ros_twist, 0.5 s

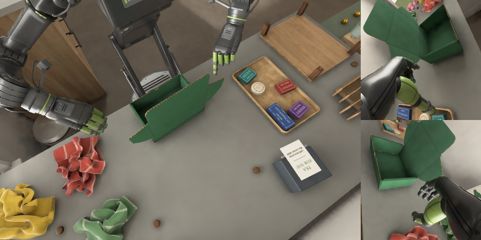R 340 -352 174, 5 6 -100, 68 73 8, 41, tips 15 19 124, 21 75 125, 4 75 125, -13 76 122, -27 78 109. L 372 140 154, 16 7 -98, -39 92 0, 71, tips 15 12 123, 15 -103 125, 6 -44 74, -10 -40 66, -22 -39 60. Base. Camera 713 -220 741, -36 16 -92, 53 84 -6

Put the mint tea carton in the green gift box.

right_twist: {linear: {x: -0.001, y: -0.001, z: 0.000}, angular: {x: 0.00, y: 0.00, z: 0.00}}
right_gripper: {position: 0.041}
right_thumb: {thumb_x: 0.000, thumb_y: 0.000, thumb_z: 0.000}
right_index: {index_x: 0.000, index_y: 0.000, index_z: 0.000}
right_middle: {middle_x: 0.000, middle_y: 0.000, middle_z: 0.000}
right_ring: {ring_x: 0.000, ring_y: 0.000, ring_z: 0.000}
right_little: {little_x: 0.000, little_y: 0.000, little_z: 0.000}
left_twist: {linear: {x: 0.017, y: 0.053, z: -0.015}, angular: {x: 0.00, y: 0.00, z: 0.55}}
left_gripper: {position: 0.053}
left_thumb: {thumb_x: 0.000, thumb_y: -0.027, thumb_z: 0.002}
left_index: {index_x: 0.000, index_y: 0.029, index_z: 0.002}
left_middle: {middle_x: 0.000, middle_y: 0.000, middle_z: 0.000}
left_ring: {ring_x: 0.000, ring_y: 0.000, ring_z: 0.000}
left_little: {little_x: 0.000, little_y: 0.000, little_z: 0.000}
cmd_vel: {linear: {x: 0.001, y: 0.001}, angular: {z: 0.001}}
